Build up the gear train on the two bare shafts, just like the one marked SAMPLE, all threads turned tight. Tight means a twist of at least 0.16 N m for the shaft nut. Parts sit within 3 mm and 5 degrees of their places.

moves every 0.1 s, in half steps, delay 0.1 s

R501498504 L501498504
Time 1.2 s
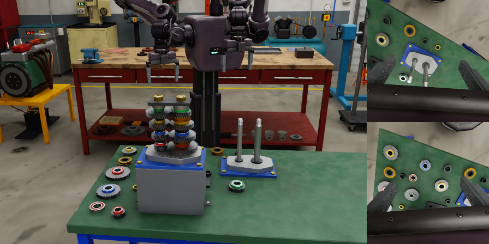C521 R476597630500600500596500529110e433509690 L555585626500600500596500529110e594493698

R500498500500488500500 L515502505500490500500
R497498497500468500500 L536506510500474500500
R496496495501446502500 L557510515501456502500
R495496493501430502500 L573512518501444502500
R495496491501418504500 L585516522503434503500e575512496
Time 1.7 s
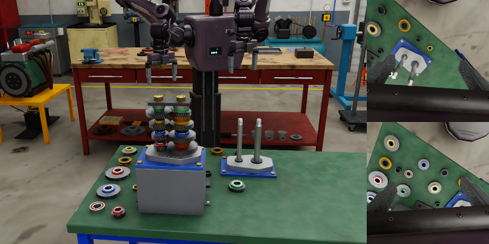C521 R475597628500600501578500562110e435507690 L566587629499600501583500557110e603492699

R490496489504410505500e516490479 L591518522504426505500e600526489
R491496486505410507500e515490477 L591518522504428505500e607536490
R491496488503414508500e514492480 L584516520505432507500e600540499
R490496491502418510500e511496483 L580514522505434509500e596546507
R490496491500420511500 L579514522503436509500e592548517
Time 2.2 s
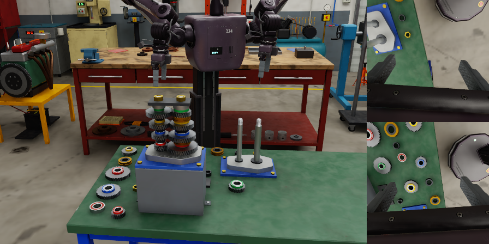C521 R472596624492600501507500600110e439505686 L590592634492600502529500596110e632502699

R488496490497416514500e511492494 L582514521502434512500e595556531
R490494489495410517500e497502499 L589516523501428515500e601568544
R491494486493410515500e495502510 L591518522498428518500e595574557
R491494486488414515500e489504521 L585516518495434517500
R491494488486418514500e467526525 L581514517494436517500
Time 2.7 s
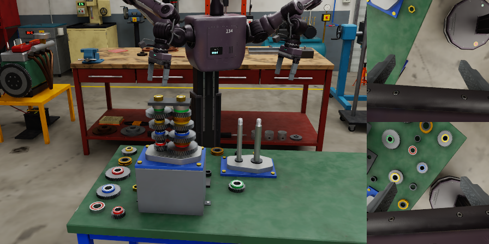C521 R469595620484597484431500572110e438505689 L614597638478597492464500593110e658520714

R491496486483420513500e459538532 L576512517491436516500
R491498486480420509500e460540549 L574512515488436515500e549586582
R493496486479420508500e460540566 L578514514484436514500
R494494485476420505500e465546579 L585516516482436515500
R495494487475418501500e475546588 L585514516478434515500
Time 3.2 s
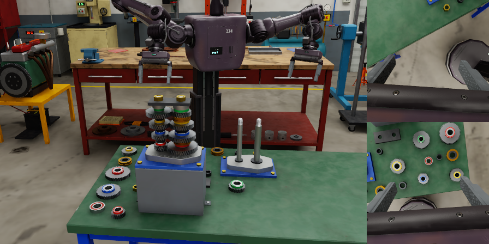C521 R467594616499591458400500504110e426516706 L636601642476590464416500555110e670543739

R496496489473418495500e486540588 L583514518474434512500
R495496491471420491500 L583514518473436508500
R493496494474424488500 L578512516474440503500
R492498495479436489500 L565510514478450499500
R492500495486456490500 L546506509483464500500e478536540
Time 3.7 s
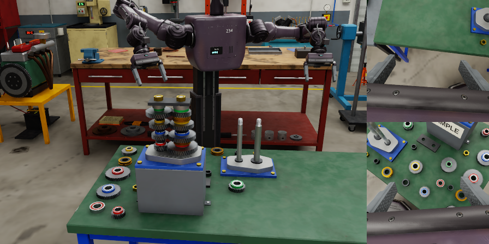C521 R466593613541577451423500437110e424525722 L658604647500577436400500500110e666568762

R497500497493480494500 L521504505491482499500e489514521
R501500502497494499500
R501498504
hold
hold
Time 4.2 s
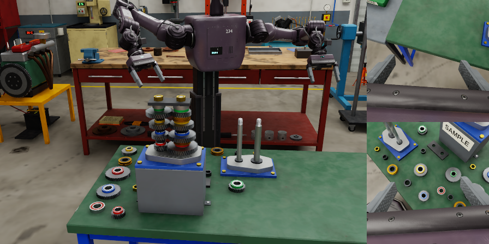C521 R466593612547574452429499429110e424526722 L660605647505574433400500492110e665570765

hold
R499498503 L499498503
R500498504
L499498503
hold
L499498503
hold
B503495498
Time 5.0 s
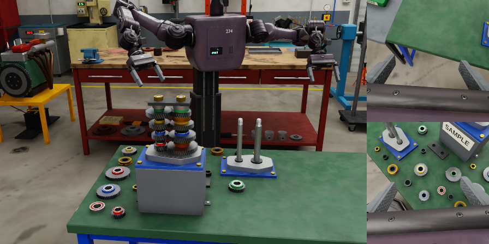C521 R466593613547574452429499430110e424526722 L660605647505574433400500492110e665570765

B510486495
R495502498502500499500 B519475491
B526464487
B531456484
B533452483
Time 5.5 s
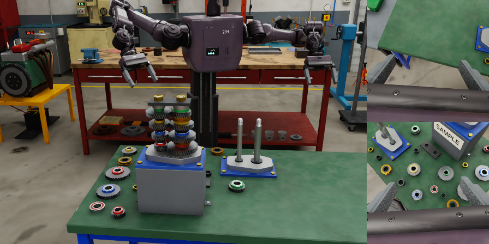C521 R453593604545575451427500432110e412526711 L648605632503574433400500495110e654570745

B534451482
B533454483
B529459485
B524466488
B517476491
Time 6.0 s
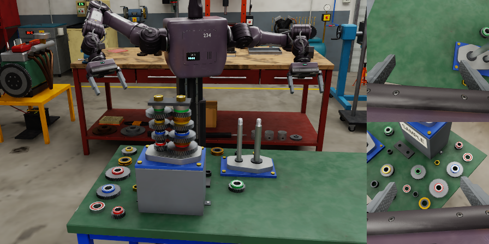C521 R424594584542575449423500437110e392526697 L621605600499575433400500502110e636571716

B509487495
R506494508
hold
hold
hold
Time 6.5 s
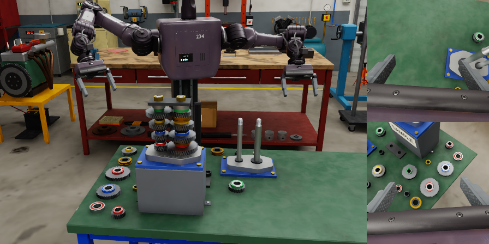C521 R420593582541575448422500438110e390526695 L617605596498574433400500503110e633571712

hold
hold
hold
hold
hold
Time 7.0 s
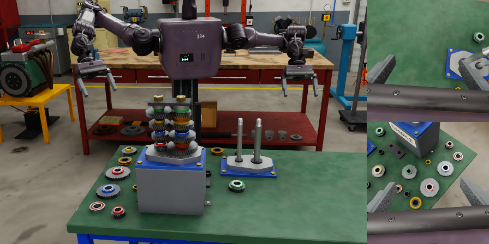C521 R419593581542575448422500438110e389526695 L616605595498574433400500503110e633571711

hold
E508501
E531504
E564508
E597511
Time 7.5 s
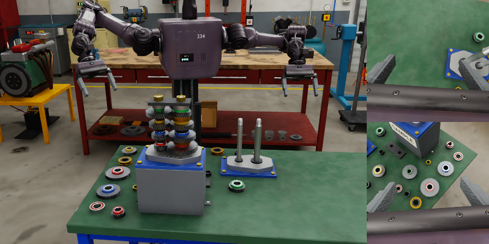C521 R419593582542575448422500438110e389526695 L616605595498574433400500503110e633570711

E618514
E624515
E612514
E585510
hold
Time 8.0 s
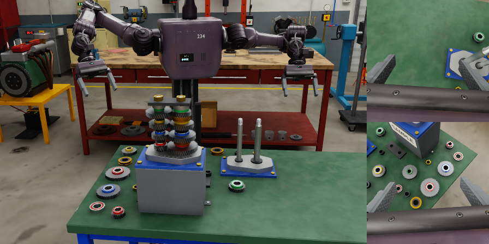C521 R419593582542575448422500438110e389526695 L616605595498574433400500503110e633570712

hold
hold
hold
hold
hold
hold
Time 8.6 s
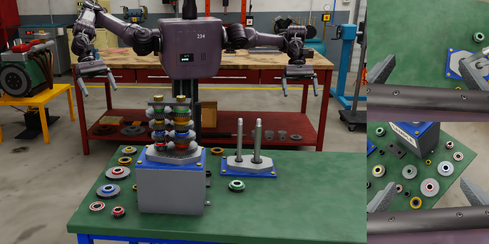C521 R419593582542575448422500438110e389526695 L616605595498574433400500503110e633570712

R505530498496502499500
R510564491493502495460
R514590484492504493500
R516608480490506492500
R517616481490506492500
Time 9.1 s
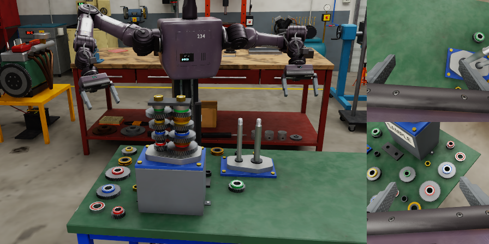C521 R422612578543569443420500440093e384532688 L616605595498574433400500503110e633570711

R519618481489504494500
R521618482491504495500
R521618484491504495500
R519616483491504495500
R519614483493504495500
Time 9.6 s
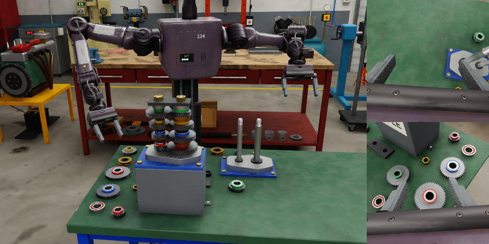C521 R428645572545562436418500443070e378547667 L616605595498574433400500503110e633571712

R516598484495504496500
R512574489494504498500
R508540496
hold
hold
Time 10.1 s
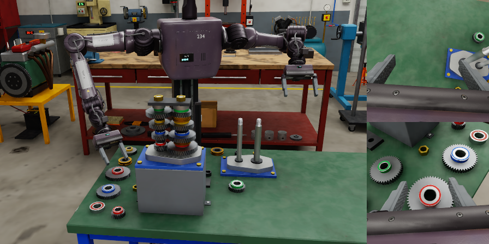C521 R431661569545559433417500445070e378559655 L616605595498574433400500503110e633571712

hold
hold
hold
R501498498
R499498497
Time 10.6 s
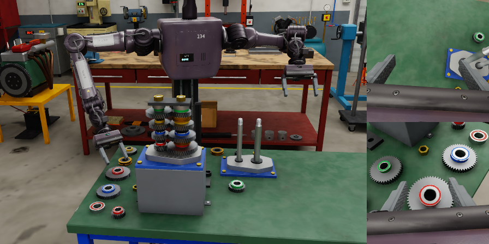C521 R431661569545559433417500445070e378559655 L616605595498574433400500503110e633571712

hold
hold
hold
R501520504
R500542506
R499544504
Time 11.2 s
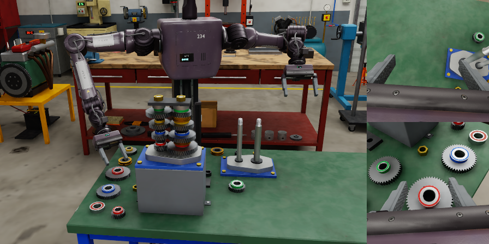C521 R431664569545559433417500445070e379562653 L616605595498574433400500503110e633571712

R499534502500500500460
R499520502500500500460
R499510502500500500460
R499504502
hold
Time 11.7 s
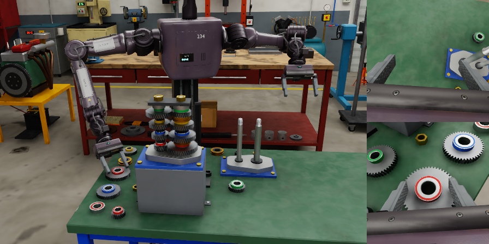C521 R430671569545559433417500444063e380566650 L616605595498574433400500503110e633571712

R499500502500500500460
R501498503500500500490
R499498502498500499490
R499498502498500499490
R499498502500500500500
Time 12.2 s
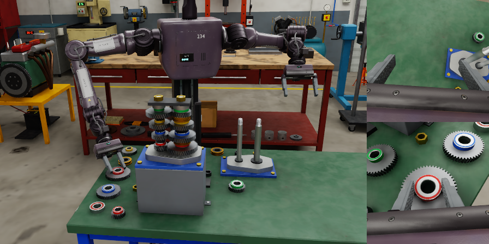C521 R430672569545558433417500444046e380566650 L616605595498574433400500503110e633571712

R504496501
R520476503500502500500
R543454505500504500500
R573434503496506499500
R597430513496506499500
